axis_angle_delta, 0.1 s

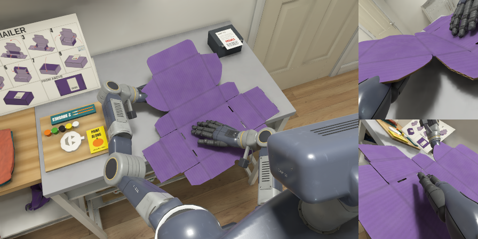R 417 -18 775, 17 24 -96, 78 56 28, 29, tips 56 104 75, 27 144 97, 4 152 104, -18 145 97, -40 122 85. L 653 115 803, 4 -29 -96, -12 95 -29, 30, tips 57 -103 75, 27 -143 96, 5 -154 102, -18 -145 98, -40 -123 85. Base. Camera -16 254 1715, 53 -17 -83, -34 -94 -2

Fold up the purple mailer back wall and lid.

right position: -0.4 0.3 -2.1; rotation: 0.88 -0.30 -0.36 0.4; gripper: 3.0; thumb: -0.1 0.0 0.0; index: 0.0 0.0 0.0; middle: 0.0 0.2 -0.3; ring: 0.0 0.0 0.1; little: 0.0 -0.1 0.0
left position: -0.1 0.0 0.0; gripper: 2.9; thumb: 0.0 0.0 0.0; index: 0.0 0.0 0.0; ring: 0.0 0.0 -0.1; little: 0.0 0.0 0.1
base: 0.0 0.0 0.0
